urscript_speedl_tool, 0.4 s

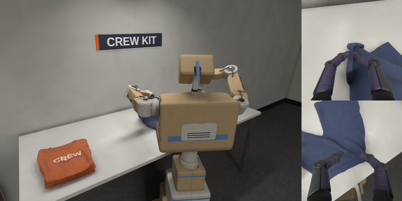R 377 633 1492, -3 94 34, 98 9 -16, 40, tips 0 -29 146, 0 28 147. L -84 774 1566, -32 75 58, 88 0 48, 0, tips 0 8 146, 0 -9 147. Base. Camera 1633, 0 37 93, 100 -1 0

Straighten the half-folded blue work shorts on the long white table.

speedl(in_tool([0.000, 0.000, 0.000, 0.00, 0.00, 0.00]), a=5) # right
rq_move(172) # right
set_thumb([0.000, 0.000, 0.000]) # right
set_index([0.000, 0.000, 0.000]) # right
speedl(in_tool([0.005, -0.022, 0.003, 0.09, 0.00, -0.11]), a=5) # left
rq_move(255) # left
set_thumb([0.000, 0.000, 0.000]) # left
set_index([0.000, 0.000, 0.000]) # left
set_base([-0.036, 0.063, -0.141])
